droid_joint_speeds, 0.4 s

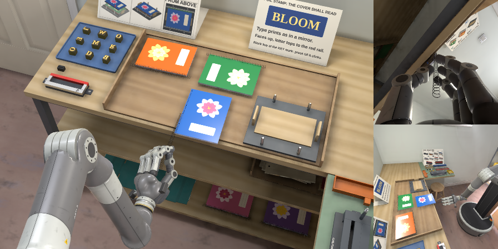R joints -17 86 -16 103 53 -117 17, 720 -7 19, 100 2 0, -2 65 76, 7, tips 0 -16 175, 30 6 176, 0 15 179, -30 6 176. Torso joints 823. Base. Camera -32 -344 1303, 56 19 -81, 32 -95 -1

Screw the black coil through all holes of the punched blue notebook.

[0.56, -0.11, 0.50, 0.00, -0.47, -0.09, 1.52, 1.00, 0.000, 0.000, 0.000, 0.000, 0.000, 0.000, 0.000, 0.000, 0.000, 0.000, 0.000, 0.000, 0.000, 0.000, 0.000, 0.000]
